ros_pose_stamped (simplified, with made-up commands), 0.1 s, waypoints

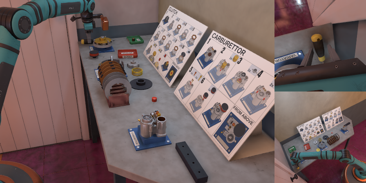R 570 811 34, -1 22 -97, -6 97 22, 48. Camera 527 -830 581, 18 85 -50, 98 -21 0
pose: {position: {x: 0.5700, y: 0.8112, z: 0.0340}, orientation: {x: 0.029, y: -0.993, z: -0.112, w: 0.002}}
gripper: {position: 0.0476}

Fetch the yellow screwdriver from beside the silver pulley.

pose: {position: {x: 0.5696, y: 0.8105, z: 0.0241}, orientation: {x: 0.025, y: -0.993, z: -0.112, w: 0.004}}
